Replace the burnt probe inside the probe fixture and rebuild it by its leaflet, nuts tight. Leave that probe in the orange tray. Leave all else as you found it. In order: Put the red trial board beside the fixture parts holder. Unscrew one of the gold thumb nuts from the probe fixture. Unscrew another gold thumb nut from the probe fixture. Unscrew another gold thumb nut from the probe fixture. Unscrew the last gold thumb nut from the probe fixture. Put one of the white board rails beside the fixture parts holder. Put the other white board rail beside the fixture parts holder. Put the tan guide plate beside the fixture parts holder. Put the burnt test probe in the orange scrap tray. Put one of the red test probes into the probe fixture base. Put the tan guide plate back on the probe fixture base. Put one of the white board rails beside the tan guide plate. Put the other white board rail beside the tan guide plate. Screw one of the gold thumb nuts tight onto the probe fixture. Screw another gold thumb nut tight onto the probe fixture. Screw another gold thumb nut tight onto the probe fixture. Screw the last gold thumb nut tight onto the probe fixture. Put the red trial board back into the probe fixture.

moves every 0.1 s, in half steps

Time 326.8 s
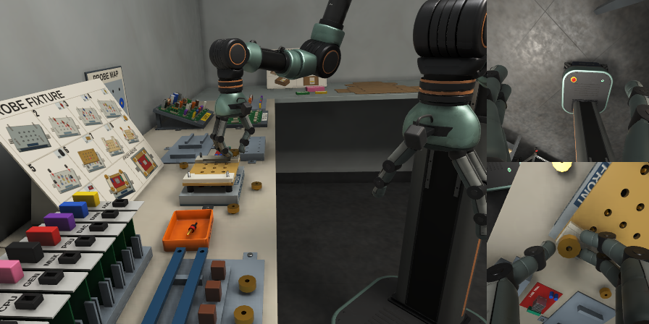C520 R491564455500600500422500437027t500478645i512521646m488522647e555513502 L561556355500600500440500580126t500575645i512426647m488426647e624512402

R502498502500384500500
R500498502500386500500
R500498502500384500500
R500496500500382500500
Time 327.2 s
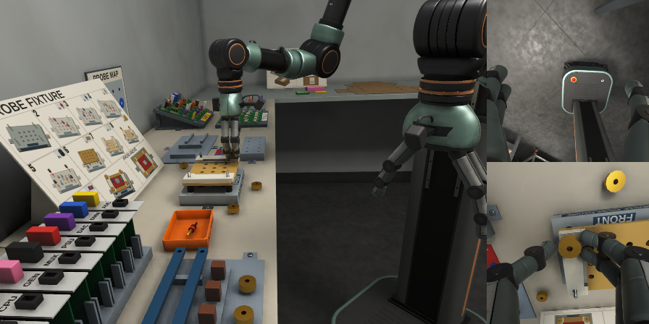C520 R491564455500600500485500401027t500478645i512521646m488522647e554513502 L561556355500600500440500580126t500575645i512426647m488426647e624512402

R500496500500384500500
R500498500500386500500
R502498500500386500500
R502498500500384500500
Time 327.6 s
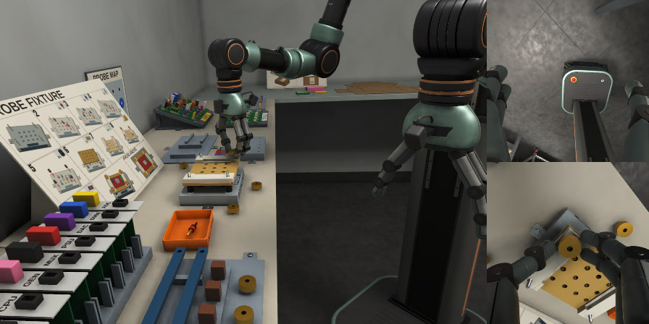C520 R490564455500600500572500430027t500478645i512521646m488522647e554513502 L561556355500600500440500580126t500575645i512426647m488426647e624512402

R502498498500384500500
R502498498500384500500
R502498500500386500500
R502498500498386500500
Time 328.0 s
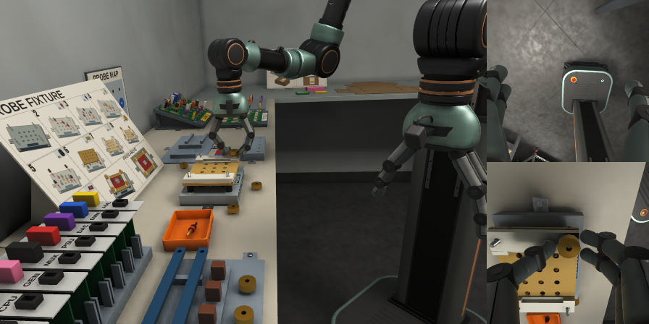C520 R490564455500600500600500507027t500477645i512521646m488522647e554513502 L561556355500600500440500580126t500575645i512426647m488426647e624512402

R502498500498416500500
R502498500500462502500
hold
hold
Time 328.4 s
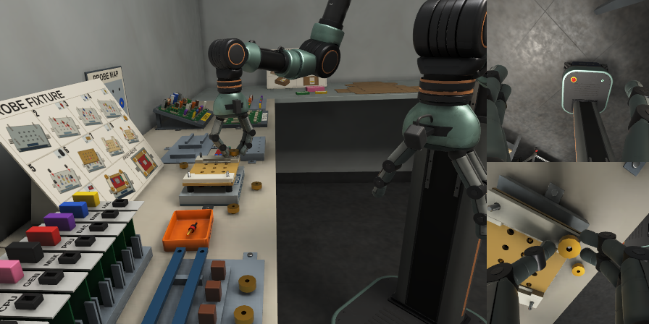C520 R490564455500600500590500544027t500477645i512521646m488522647e554513502 L561556355500600500440500580126t500575645i512426647m488426647e624512402

R502498502500502500500t500501500i500499500m500498500
Rt500504500i500496500m500495500
hold
R502498500500504500500t500504500i500496500m500495500
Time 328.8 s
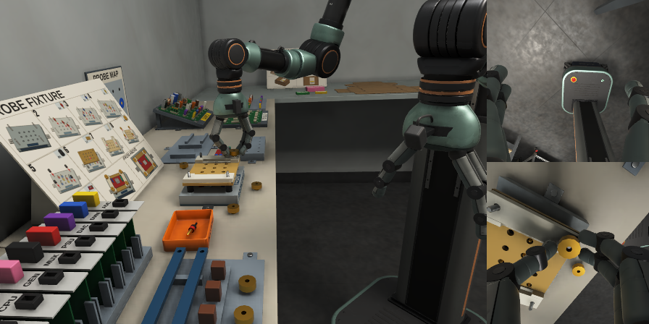C520 R490564455500600500590500543023t500479645i512520646m488519647e554513502 L561556355500600500440500580126t500575645i512426647m488426647e624512402

R502498500500512500500t500502500i500499500m500498500
R502498500500524500500t500510496i500493497m500492497
R502498502500560500500t500517492i500487495m500487494
R502498502500594500500t500518492i500486495m500486494
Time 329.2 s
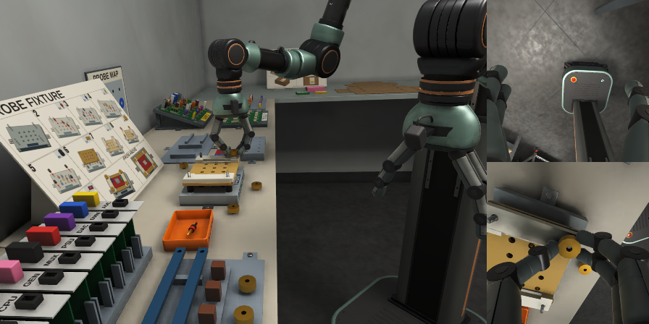C520 R490564455500600500598500521016t500483645i512517646m488516646e554513502 L561556355500600500440500580126t500575645i512426647m488426647e624512402

R502496502500612500500t500518492i500486495m500486494
R502496504500614500500t500518492i500486495m500486495
R502496502500616500500t500519492i500486495m500485495
R504496501500614502500t500520491i500485494m500484494
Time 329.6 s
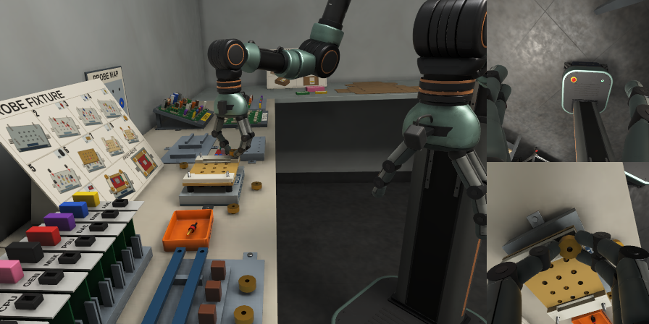C520 R490564455500600500588500452015t500484644i512516645m488515646e554513502 L561556355500600500440500580126t500575645i512426647m488426647e624512402

R504496501500618502500t500521490i500484494m500483493
R504496501500616500500
R504496501500616500500
R504496499500616500500
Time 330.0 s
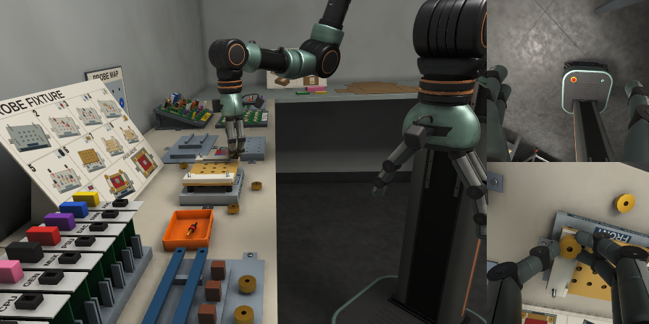C520 R491564455500600500512500401014t500484644i512516646m488515646e555513502 L561556355500600500440500580126t500575645i512426647m488426647e624512402

R504496499500618500500
R504496499500614500500
R504496499500616500500
R502496500500614500500
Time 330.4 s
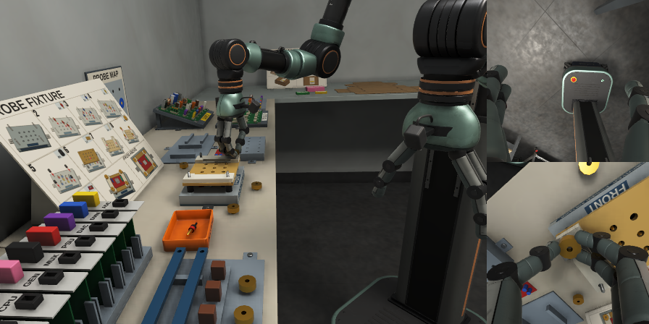C520 R491564455500600500433500426014t500484644i512516646m488515646e555513502 L561556355500600500440500580126t500575645i512426647m488426647e624512402

R502496500500614500500
R502496500500614500500
R502496500500616500500t500520491i500485494m500484493
R502496500500616500500
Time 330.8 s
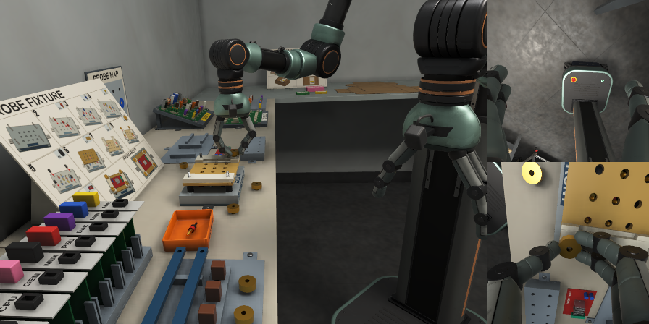C520 R491564455500600500401500490014t500484644i512515646m488515646e555513502 L561556355500600500440500580126t500575645i512426647m488426647e624512402

R502496500500618500500
R502496500500616500500
R500496500500616500500
R500496500500614500500
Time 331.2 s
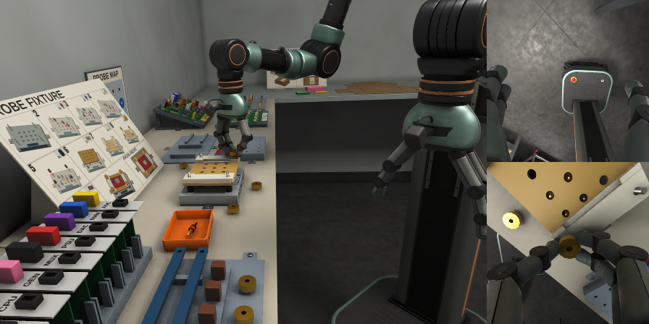C520 R491564454500600500435500576015t500484644i512515646m488515646e555513502 L561556355500600500440500580126t500575645i512426647m488426647e624512402

R500496500500614500500
R500496502500616500500
R500496502500616500500
R500496502500614500500
